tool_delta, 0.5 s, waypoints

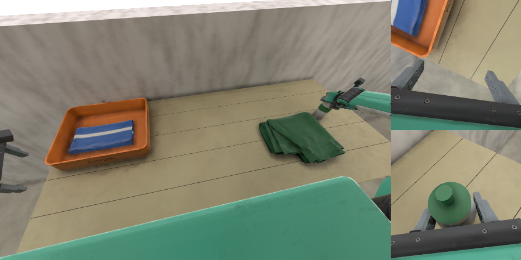R 741 548 630, 38 64 67, 87 1 -50, 60. L -542 443 184, -2 99 17, 43 16 -89, 109. Base. Head -12 52. Camera 657, 0 79 62, 100 0 0

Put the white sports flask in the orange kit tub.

R499500500500500500491 L500500500 B500500500
